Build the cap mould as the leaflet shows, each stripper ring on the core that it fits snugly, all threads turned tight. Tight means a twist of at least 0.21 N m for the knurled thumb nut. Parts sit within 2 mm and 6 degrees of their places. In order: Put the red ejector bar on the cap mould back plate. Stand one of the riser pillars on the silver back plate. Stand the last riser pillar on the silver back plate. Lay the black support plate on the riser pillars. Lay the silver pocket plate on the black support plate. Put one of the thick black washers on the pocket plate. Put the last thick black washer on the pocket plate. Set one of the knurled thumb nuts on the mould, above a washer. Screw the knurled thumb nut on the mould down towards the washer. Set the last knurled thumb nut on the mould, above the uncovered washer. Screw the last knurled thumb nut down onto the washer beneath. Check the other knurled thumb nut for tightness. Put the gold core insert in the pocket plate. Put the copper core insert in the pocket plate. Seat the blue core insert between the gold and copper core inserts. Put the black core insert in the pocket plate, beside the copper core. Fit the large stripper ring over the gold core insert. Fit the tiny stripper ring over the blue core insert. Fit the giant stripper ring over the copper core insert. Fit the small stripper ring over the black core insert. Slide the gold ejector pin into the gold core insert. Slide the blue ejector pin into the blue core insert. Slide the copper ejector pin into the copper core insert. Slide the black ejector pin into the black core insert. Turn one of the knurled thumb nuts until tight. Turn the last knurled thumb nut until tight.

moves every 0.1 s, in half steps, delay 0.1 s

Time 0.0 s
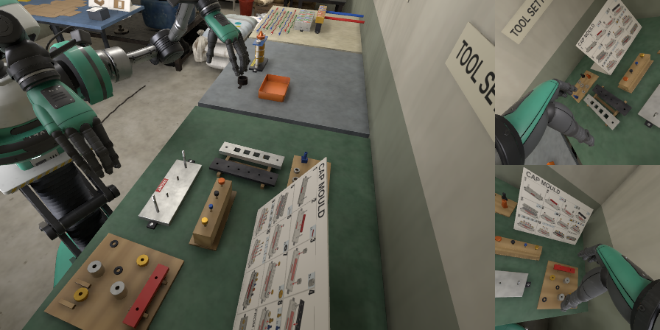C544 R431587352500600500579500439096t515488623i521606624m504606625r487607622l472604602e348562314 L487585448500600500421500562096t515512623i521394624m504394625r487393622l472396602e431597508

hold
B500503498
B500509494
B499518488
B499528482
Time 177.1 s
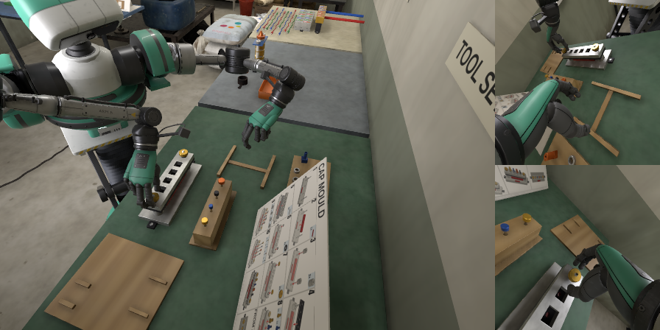C544 R441650375500600499507499400041t514519624i524575625m506575625r490540565l479539559e373566361 L516639429500600501580500560063t515492625i523415626m506414626r490460566l479461559e496608509

R497500499500412500500
R498500501500426500500t501504500i500495500m500496500e434494474
R497500499500460500500
R500498500502488499500t501504500i500495500m500496500
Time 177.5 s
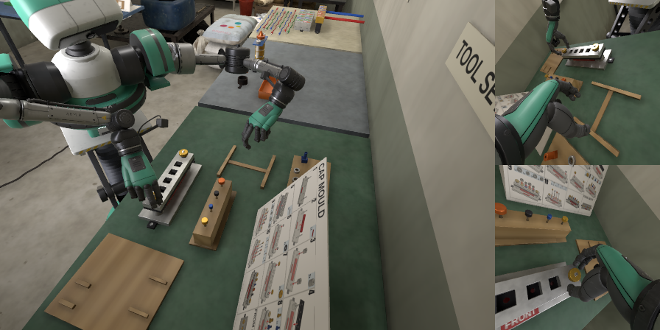C544 R441650375501600499555498417036t515521624i524571626m506572625r490540566l479539560e361564356 L515639429500600501580500560063t515492625i523415626m506414626r490460566l479461559e496607509

Rt500503500i500495500m500496500
R500500500t500503500i500495500m500496500
Rt500503500i500495500m500496500
Rt500503500m500496500
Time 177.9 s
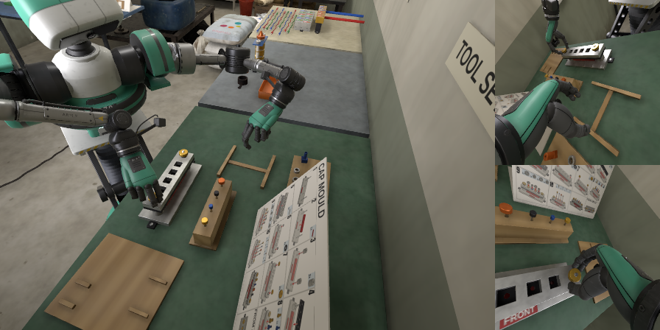C544 R441650375501600500556499417027t515524624i524567626m506567625r490540566l479539560e361564356 L516639429500600501580500560063t515492625i523415626m506414626r490460566l479461559e496607509

Rt500503500i500500499m500496500
Rt500504500m500495500
Rt500502499i500496499m500499499
Rt501513496i499490498m500494497r500500498l500500498
Rt502521494i498486497m500490496r500500497l501500497
R498500501500506500500m500490496
R498500501500518500500t502521494m500490496r500500497l501501497
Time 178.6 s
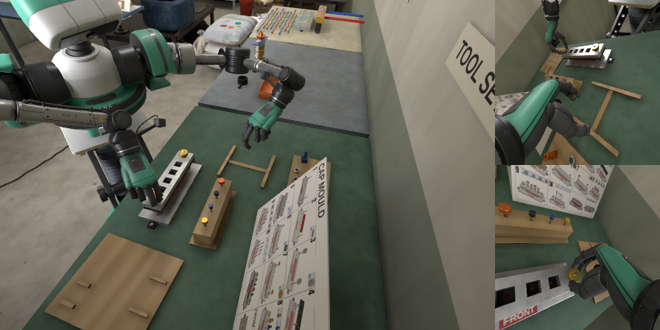C544 R441650375501600500554499416022t515528624i524565625m506565625r490540563l479539557e361564356 L516639429500600501580500560063t515492625i523415626m506414626r490460566l479461559e496607509

R501500502500530500500i498487496r500500497
R501500502500534500500t504524492i498486495m499488495l500500498
R498500501500536500500t506527490i498485495m499486494r500500497l500500498e532498515
R498500501498536501500t508528490i497484495m499485494l500500498
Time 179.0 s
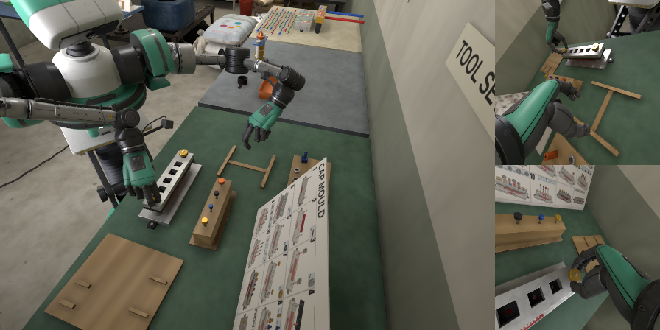C544 R441650375501600500532499405021t511528623i525564625m506565625r490540560l479540555e367565358 L516639429500600501580500560063t515492625i523415626m506414626r490460566l479461559e496608509

R500498500499534503500r500501497l500501498
R500498500501534502500t510528490l500501498
R498500501500530500500l500501498
R496500502500518500500t510528489i497486495m499485493r499501498
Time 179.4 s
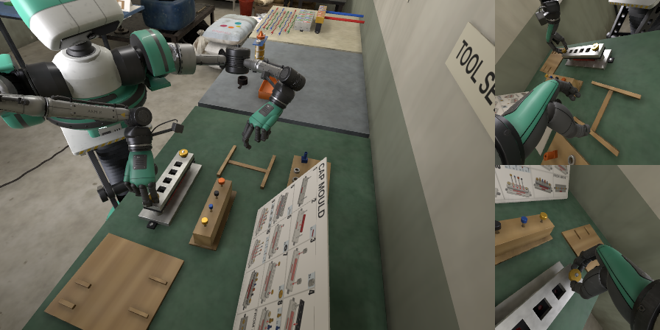C544 R442650375500600499507499400020t511529624i525563625m507566625r490541557l478541552e373566361 L516639429500600501580500560063t515492625i523415626m506414626r490460566l479461559e496608509

R496498500500506500500
hold
Rt511528489m498484493r500502499
R496500500500506500500
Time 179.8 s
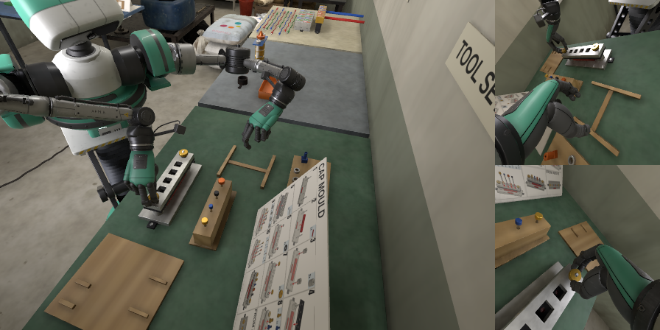C544 R441650375501600499506499400020t512529624i525563625m507565625r490542556l478541551e373566361 L516639429500600501580500560063t515492625i523415626m506414626r490460566l479461559e496608509

R496500500500518500500
R496498500500528500500t512528489
R496498500500532500500e521502512
R496500500500534500500
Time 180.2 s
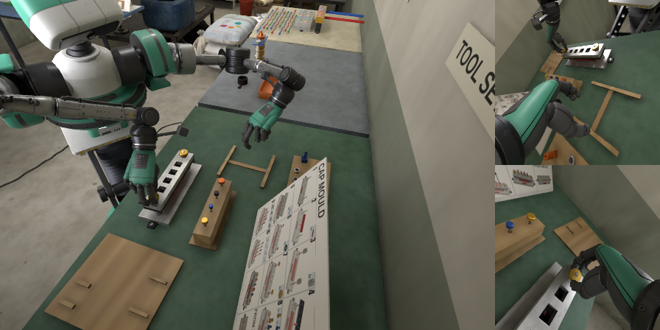C544 R441650375501600499490499401020t512529623i525563625m505565625r490543556l478541551e377567362 L516639429500600501580500560063t515492625i523415626m506414626r490460566l479461559e496607509

R496500502500534500500i496485494
R496498502501530502500
R496498500501518502500
R496500502t513528489
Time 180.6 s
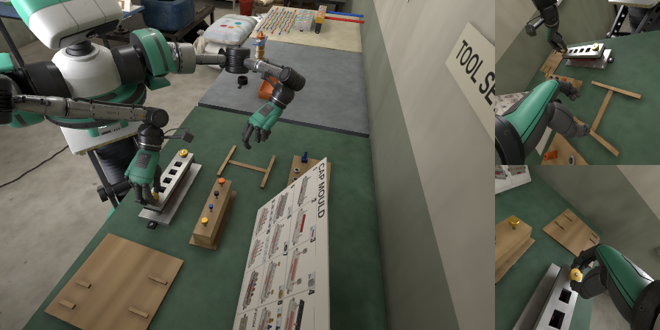C544 R441650375500600499471499404020t512529624i525563625m505565625r490543556l478541551e380568364 L516639429500600501580500560063t515492625i523415626m506414626r490460566l479461559e496607509

hold
hold
R496498502500514500500
R496498502500528500500
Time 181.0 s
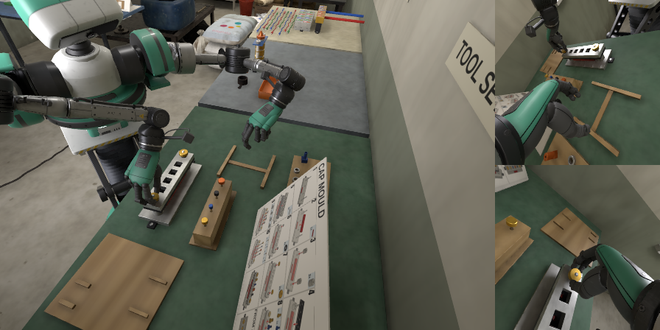C544 R441650375500600499467499406020t514529624i525563625m505565625r490543556l478541551e381569364 L516639429500600501580500560063t515492625i523415626m506414626r490460566l479461559e496607509

R498500501502534499500
R498500501502532499500t513528488i495484494
R496498502500522500500
hold
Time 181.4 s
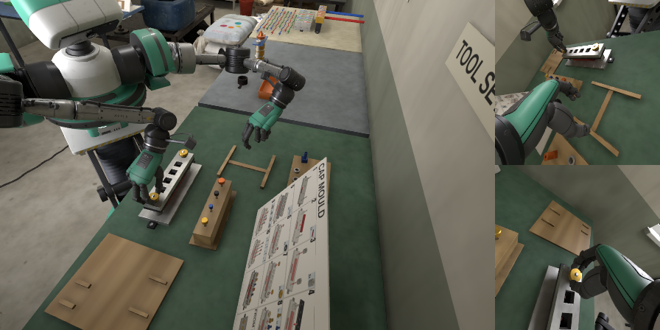C544 R441650375500600499449499414021t513528624i524564625m505565625r490543556l478541551e383571365 L516639429500600501580500560063t515492625i523415626m506414626r490460566l479461559e496607509

hold
hold
hold
hold
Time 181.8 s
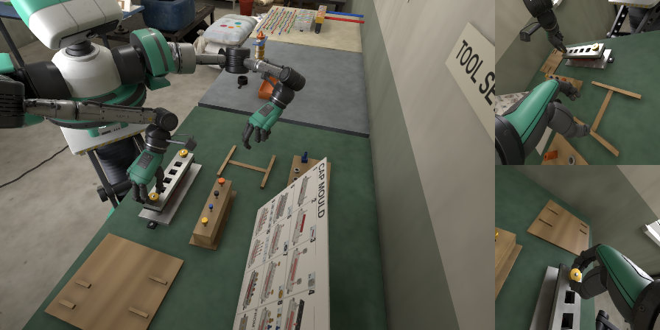C544 R441650375500600499449499414021t514529623i524564625m505565625r490543556l478541551e383571365 L516639429500600501580500560063t515492625i523415626m506414626r490460566l479461559e496607509

hold
Rt507515496i498491498m500492497
Rt499500500i500499500m500500501
Rt500499500i500501500m500501500
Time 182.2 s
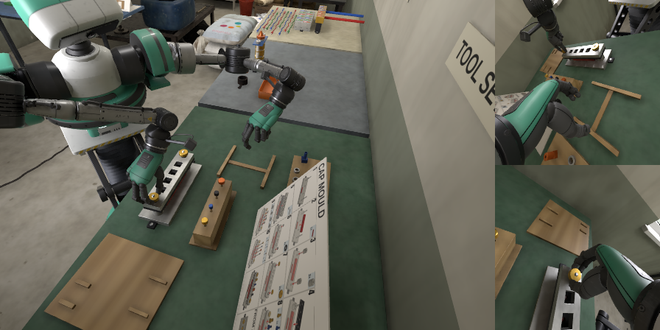C544 R441650375500600499449499414022t514528624i524565626m505565625r490543556l478541551e383571365 L516639429500600501580500560063t515492625i523415626m506414626r490460566l479461559e496607509

Rt500499500i500501500m500502500
Rt501498499i499501499m500502499
Rt500498500i499502500m500503500
Rt500493500i499506499m500506500r500498504l500499502
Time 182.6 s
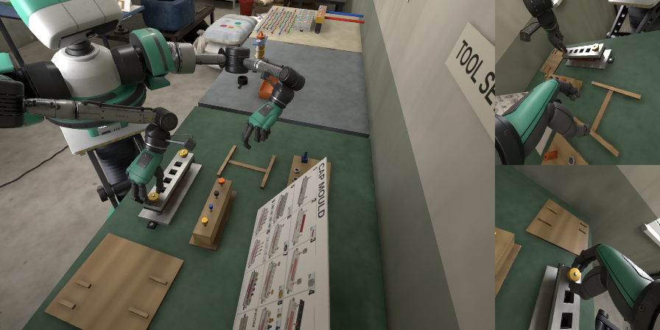C544 R441650376500600499448499415027t514525623i524568625m505568625r490543556l478541551e383571365 L516639429500600501580500560063t515492625i523415626m506414626r490460566l479461559e496607509

Rt500495501i500507500m501505500l501498505
Rt501496501i500505500r500498507
R500500500i500501500r500500504l500499503
R500492500r500500504l500500502e497490504
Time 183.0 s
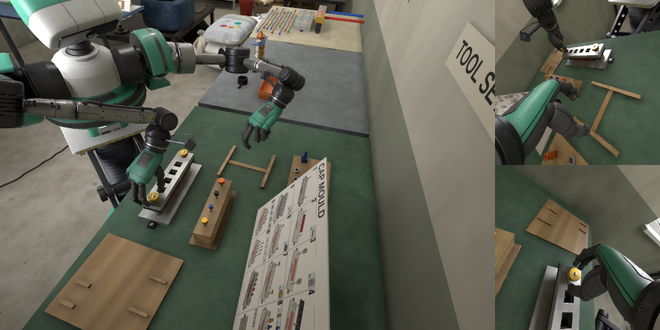C544 R441650376500600499448499415038t515520624i524574625m506573625r490541562l478539556e383571365 L516639429500600501580500560063t515492625i523415626m506414626r490460566l479461559e496607509

R500476500500498500500r500500502l500500502e494482505
R500468504500490500500r500500502
R502470513500476500500r500500502l500500502
R503476519500460500500t500499500i500501500m500502500
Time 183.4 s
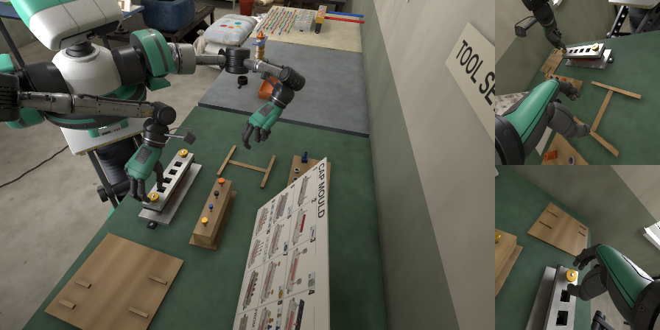C544 R441644377500600499456499410038t515520625i524573625m506573625r490541565l478539558e381567366 L516639429500600501580500560063t515492625i523415626m506414626r490460566l479461559e496608509

R504480522500450500500r500499501
R503482525500444500500r500499501l501500501
R504484527500442500500e473478495
R504486527500442500500e472480494
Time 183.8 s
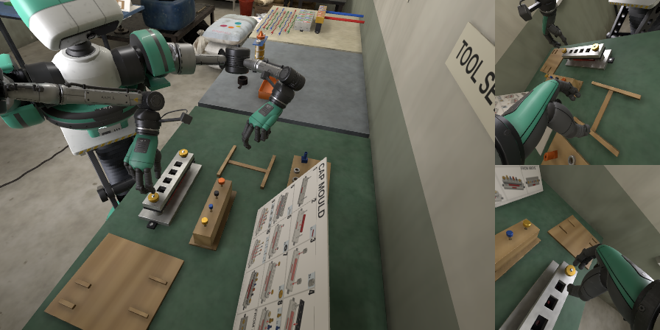C544 R442641382500600499495499400040t515519625i524574625m506575625r490540566l479539560e376563365 L516639429500600501580500560063t515492625i523415626m506414626r490460566l479461559e496608509

R505490529500442500500e473488491
R505494529502442499500e469492486
R504496527502442499500
R506496526500442500500
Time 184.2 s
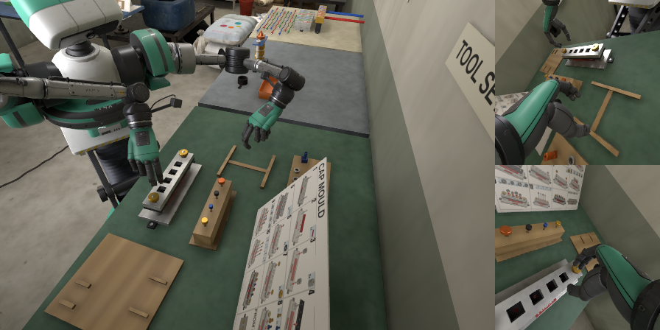C544 R443639388501600499538499408040t515519625i524574625m506575625r490540566l479539560e370561362 L516639429500600501580500560063t515492625i523415626m506414626r490460566l479461559e496607509

R505498529500442500500
R506500530500442500500
R506502530502442499500e469506482
R508504530502442499500e472508485
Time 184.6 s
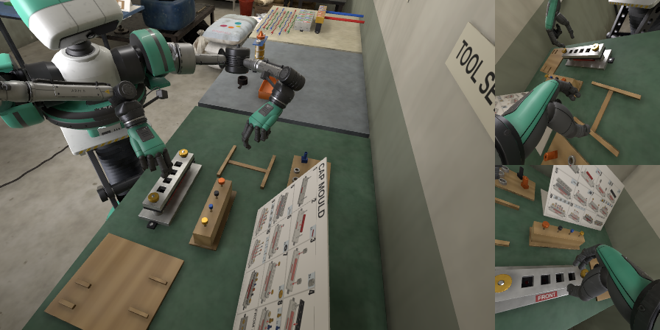C544 R445639395501600499574499433040t515519625i524574625m506575625r490540566l479539560e364562358 L516639429500600501580500560063t515492625i523415626m506414626r490460566l479461559e496607509

R508504530500442500500e476514483
R508504530500442500500e478516482
R507502532502442499500e481516485
R509502531502442499500e485514487
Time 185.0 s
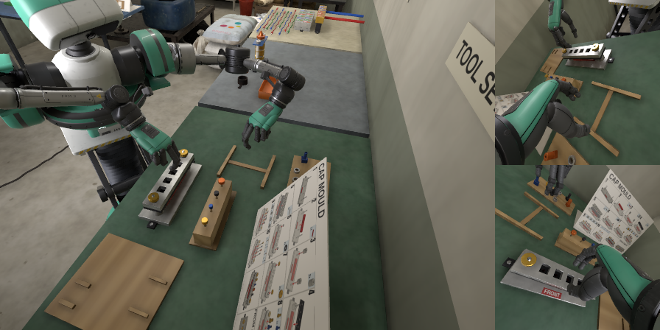C544 R446640401501600500596499471040t515519625i524574625m506575625r490540566l479539560e360565355 L516639429500600501580500560063t515492625i523415626m506414626r490460566l479461559e496607509

R510502533500442500500
R511500532500442500500
R512496534502442499500
R513494536502442499500
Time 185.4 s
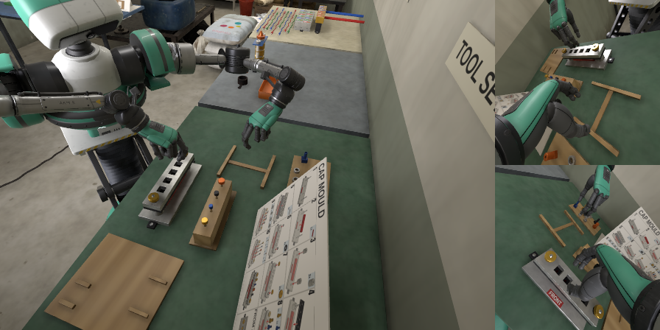C544 R449640409501600500599499515040t515519625i524574625m506575625r490540566l479539560e360569353 L516639429500600501580500560063t515492625i523415626m506414626r490460566l479461559e496607509

R514494538500442500500
R515496539500442500500
R516498537500440500500
R515500535500444500500
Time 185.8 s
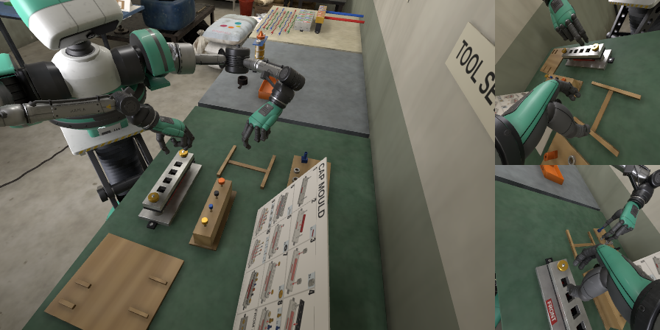C544 R452639417500600500583500556040t515519625i524574625m506575625r490540566l479539560e366577352 L516639429500600501580500560063t515492625i523415626m506414626r490460566l479461559e496607509

R513506531500452500500
R508512525500462500500e531536505
R505514515500476500500e520522504
R504512507499488498500e510512502
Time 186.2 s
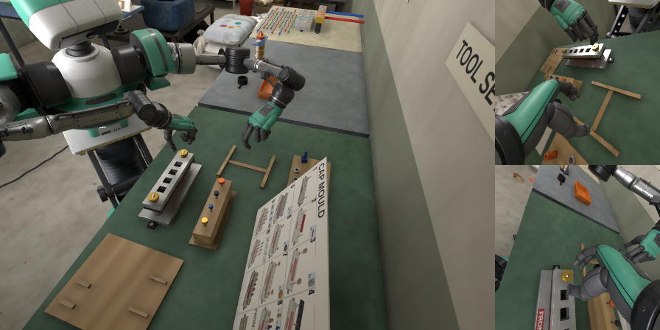C544 R454641423500600500564500577040t515519625i524574625m506575625r490540566l479539560e373584353 L516639429500600501580500560063t515492625i523415626m506414626r490460566l479461559e496607509

R499510503e502508499
Re500502500
hold
R500500500
hold
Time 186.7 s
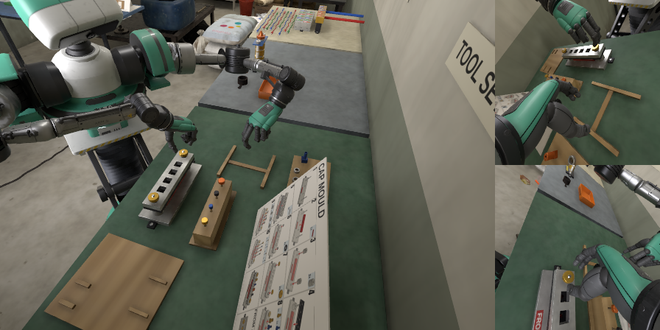C544 R454642423501600500563500578040t515519625i524574625m506575625r490540566l479539560e373585353 L516639429500600501580500560063t515492625i523415626m506414626r490460566l479461559e496607509

hold
hold
R500516500
R500530500502500499500
R500534500
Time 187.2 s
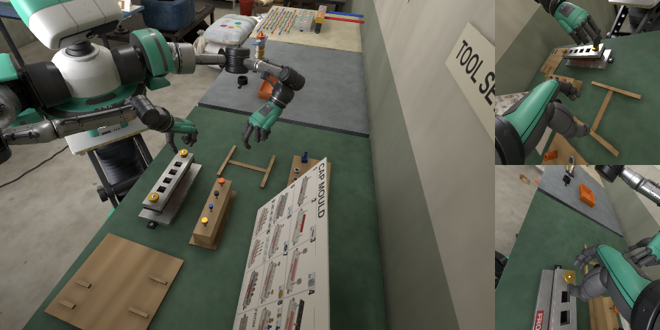C544 R454646423501600501563499578040t515519625i524574625m506575625r490540566l479539560e373587353 L516639429500600501580500560063t515492625i523415626m506414626r490460566l479461559e496607509

R500530500500494500500
R502518499500462500500
R502506499500426500500e537554516
R501500502500410500500
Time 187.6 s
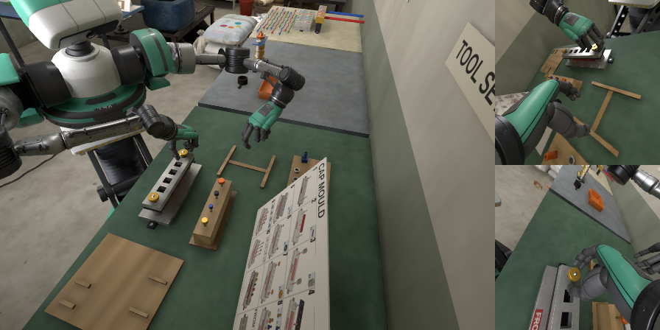C544 R454650423500600501539499592040t515519625i524574625m506575625r490540566l479539560e377595354 L515639429500600501580500560063t515492625i523415626m506414626r490460566l479461559e496607509

R502498504500408500500
R502498504500406500500e568524552
R501498502500412500500t500504500i500498500m500498500
R501500502500446500500t500506500i500495500m500495500
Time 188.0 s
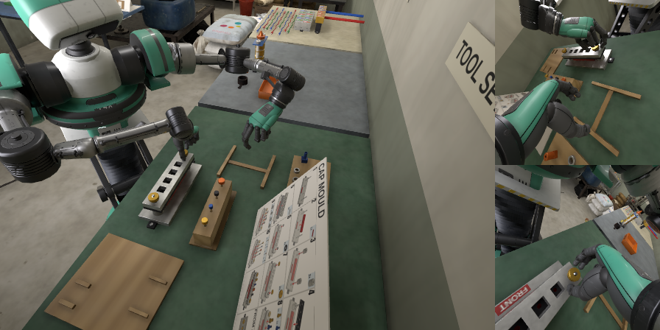C544 R455650423500600501472499596039t515520625i524574625m506575625r490540566l479539560e390602364 L516639429500600501580500560063t515492625i523415626m506414626r490460566l479461559e496607509

R500500500
Rt500505500i500495500m500495500
Rt500505500i500495500m500495500
hold
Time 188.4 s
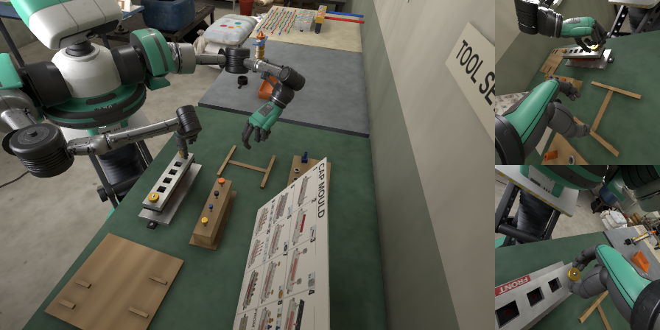C544 R455650423500600502464499593027t515527625i524568625m506568625r490540566l479539560e392602366 L516639429500600501580500560063t515492625i523415626m506414626r490460566l479461559e496607509

Rt500505500i500501500m500495500
R500500500500498500500t500500499i500501500m500495500
Rt500502500i500498500m501500500
Rt501513496i499492498m500495497r500500498l500500499
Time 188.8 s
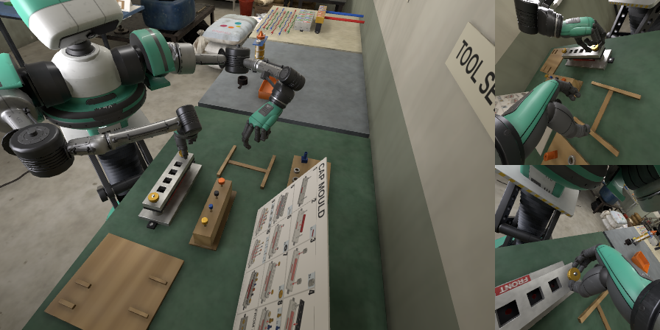C544 R455650423500600502464499593025t515527625i524568626m506566626r490540566l479539560e392602366 L516639429500600501580500560063t515492625i523415626m506414626r490460566l479461559e496607509

Rt502523493i498488497m500491496r500500497l500500497
Rt502520494m499491497l501500497
R500498500500504500500t502522493i499489497m499491497r500500497
R500498500500526500500r500500497l501501498
R500500500500550500500m500491496l500500498e464490467
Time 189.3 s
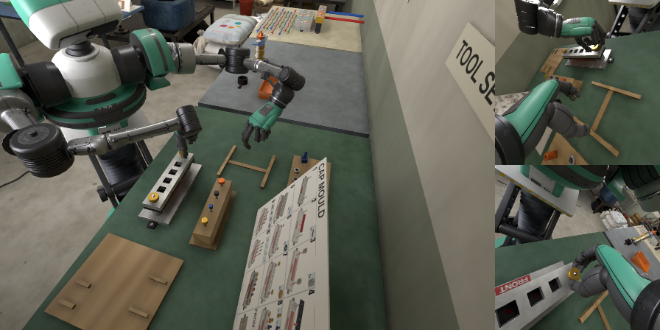C544 R455650423500600501467499594021t515529624i524567625m506565625r490540563l479539557e391602365 L516639429500600501580500560063t515492625i523415626m506414626r490460566l479461559e496607509

R498500501500560500500t504524491i498487496m500489495r500500497l500500498
R498498501500560500500r500500497l500500498
R498498501500562500500t508527490i497486496m500488495l500501498
R498498501500562500500t511529489i497485496m500487495r500501497l500501498e456472470
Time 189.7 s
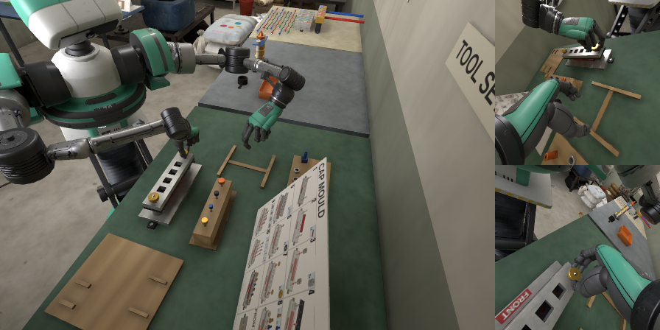C544 R455650423500600501510499599019t509531623i525566625m506564624r490540559l479540554e382599357 L516639429500600501580500560063t515492625i523415626m506414626r490460566l479461559e496607509

R497498499499562498500t513528489l500501498
R497498499499562498500t516529488m499487494
R496498500501562502500t517527489i496484495r499501499l500501499e473446491
R493498504501558502500
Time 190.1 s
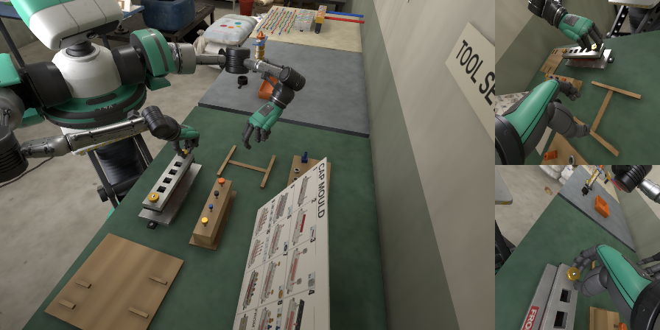C544 R455650422501600501553499585014t506534622i526566626m506561623r490541557l478541552e375590353 L516639429500600501580500560063t515492625i523415626m506414626r490460566l479461559e496607509

R491496504500536500500t518527489i495479493m500490497r499501499l500501499
R488496508t511525490i496482494r500502499
hold
Rt511524490i497481494m500492497
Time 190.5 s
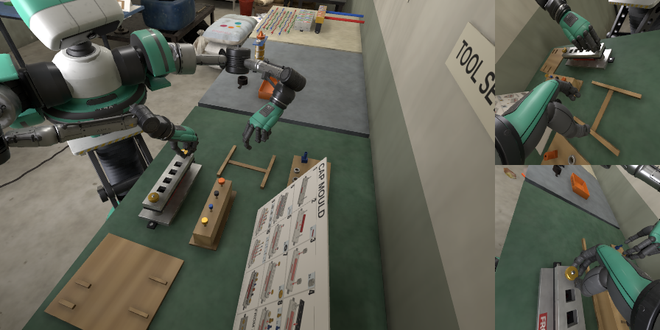C544 R456650422501600501571498571005t506540621i524566626m506556622r490542556l478542551e373585353 L516639429500600501580500560063t515492625i523415626m506414626r490460566l479461559e496607509

hold
Rt512512496i498487496m500498499r500499502l500499501
Rt509494502i498498499m500508502r500498506l501498505
Rt507481504i499505500m500515503r500499506l501497506
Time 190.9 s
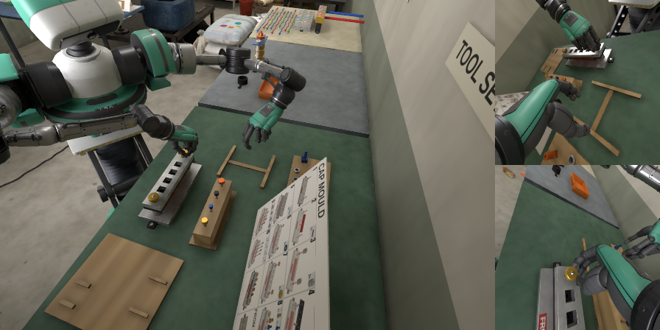C544 R456650422501600501571498571005t505541621i525566626m506557623r490542558l478541552e373585353 L516639429500600501580500560063t515492625i523415626m506414626r490460566l479461559e496607509

Rt508480503i499506499m501516502r500499504l501498507
Rt511481503i500506499m500512501r500500502
Rt509490501i500503500m500504501r500500502l500500502
Rt504498500m500500501r500500502l500500501
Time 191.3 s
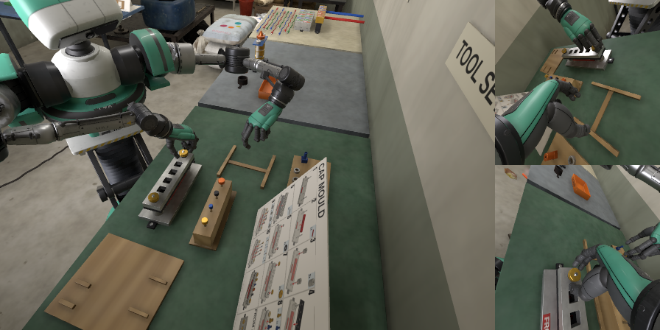C544 R454650423501600501570499571038t515519624i524573625m506573625r490541563l479539559e373585353 L515639429500600501580500560063t515492625i523415626m506414626r490460566l479461559e496607509

R502500499500496500500t500499500i500502500m500501500r500500502
R500500500500472500500t498500500r500500502
R498500501500444500500
R498502501500432500500m500501500r500499501
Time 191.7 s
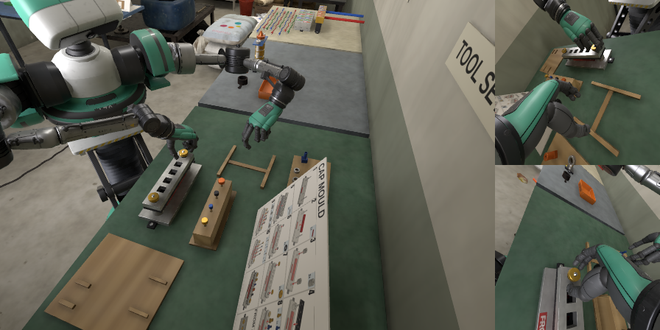C544 R454650423501600501554499584041t515518624i524574625m506574625r490541565l479539559e375592353 L516639429500600501580500560063t515492625i523415626m506414626r490460566l479461559e496607509

R501500502500436500500t500503500i500497500m500497500r500499501e535540516
R503500501500460500500t500506500i500495500m500495500
R501498502500484500500m500495500
Rt500505500i500496500m500495500
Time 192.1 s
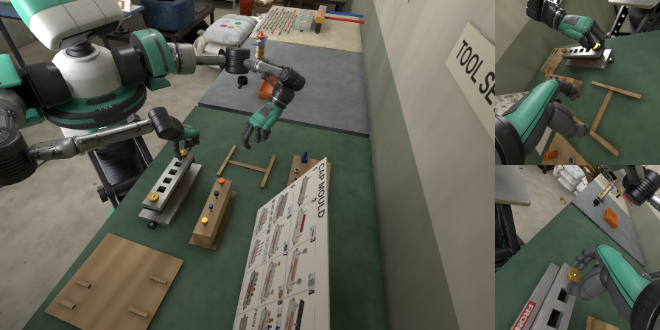C544 R454650423500600501525499597032t515523624i524570625m506570625r490540566l479539559e380597355 L516639429500600501580500560063t515492625i523415626m506414626r490460566l479461559e496608509

Rt500504500i500496500m500495500
R499500498t500504500i500496500m500495500
Rt500504500i500496500m500495500
Rt500501500i499500500m500499500
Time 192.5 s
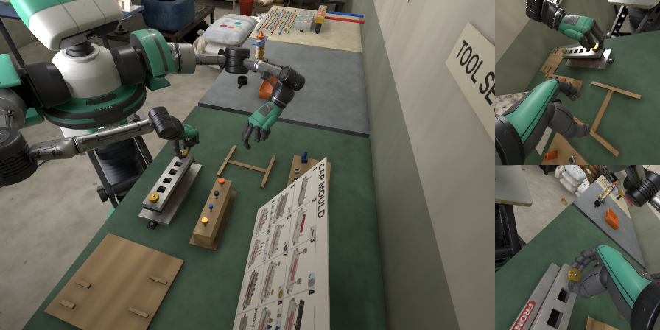C544 R454650423500600501525499597025t515526625i524567625m506566626r490540566l479539559e380597355 L516639429500600501580500560063t515492625i523415626m506414626r490460566l479461559e496608509

Rt501511497i499495499m500494498r500500499l500500499
Rt502523493i498490497m500489495r500500497l501500498
R500500500500504500500t503531488i498485495m499485493l501500497
R500500500500516500500t503529489m499485493r500500497
R500500500500528500500t504530488i498485495m499484493r500500497l501501497
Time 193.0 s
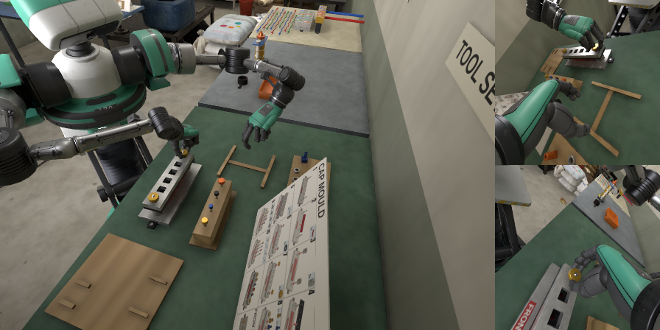C544 R454650423500600501533499594021t513529624i523565625m506565625r490540563l479539556e379597355 L516639429500600501580500560063t515492625i523415626m506414626r490460566l479461559e496608509

R500500500500534500500r500500497
R500500500500534500500r500500497l500500498
R500498500500534500500t508530489r500500497l500500498e488464497
R500498500500536500500
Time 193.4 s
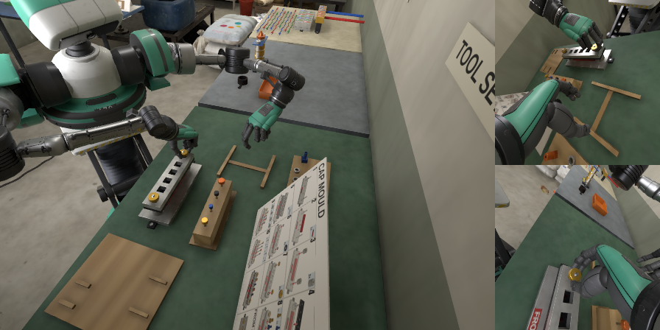C544 R454650423500600501553499585020t510529624i524565625m506565625r490540560l479539554e375591353 L516639429500600501580500560063t515492625i523415626m506414626r490460566l479461559e496607509

R500498500499536498500
R500498500499532498500t510529488r500501498l500501498
R502498499500520500500
hold
